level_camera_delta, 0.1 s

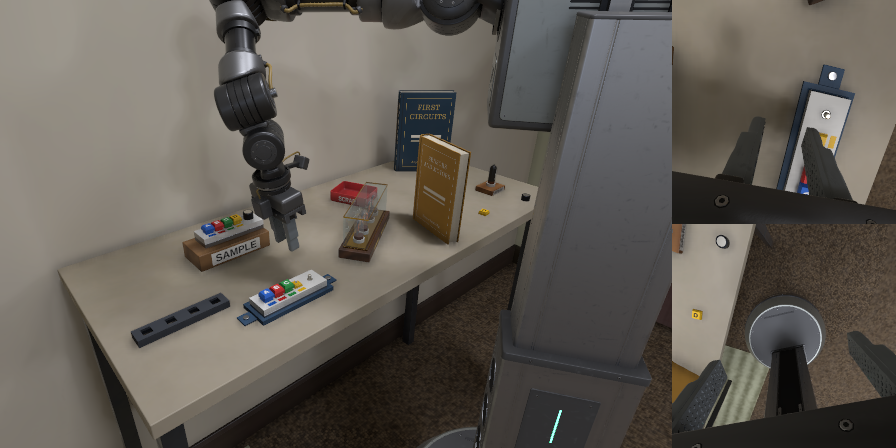R 600 258 1036, 0 100 0, 96 0 -28, 110. L -98 443 788, 13 98 12, 66 1 -75, 35. Camera 541, 0 46 89, 100 0 0

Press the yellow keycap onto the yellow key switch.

R500500500500500500500 L523482563500500499500
